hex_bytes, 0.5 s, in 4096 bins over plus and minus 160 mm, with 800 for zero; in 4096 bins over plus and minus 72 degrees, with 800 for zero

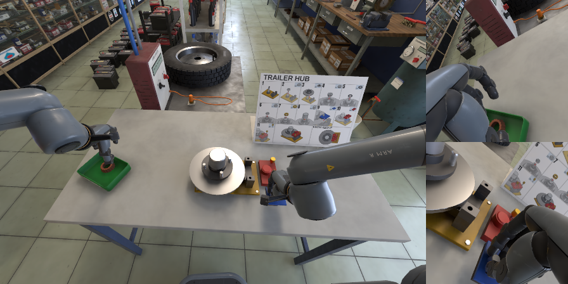R 197 546 255, -2 100 -2, 12 2 99, 5, tips 17 36 123, 24 58 125, 6 57 124, -13 41 57. L -320 443 350, 0 100 1, 29 1 -96, 29, tips 18 -16 108, 27 -78 109, 6 -44 75, -13 -40 66. Head -2 49. Camera 1479, 0 75 66, 100 0 0

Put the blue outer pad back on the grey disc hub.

B1FA935977FC7F57B7FFF800800800800800800800800800800800800800800800800800800B2B800800800800800800800800800800800800800800
